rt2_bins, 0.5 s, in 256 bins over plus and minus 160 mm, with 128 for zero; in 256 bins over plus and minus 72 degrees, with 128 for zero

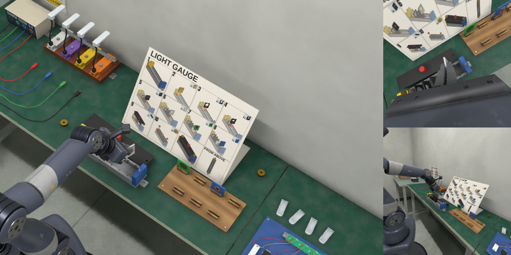R 402 126 133, 62 7 -79, 12 -99 1, 3. Base. Camera -32 -671 1536, 38 45 -81, 84 -54 9

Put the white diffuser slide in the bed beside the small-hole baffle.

0 111 155 100 129 128 153 255 128 128 128
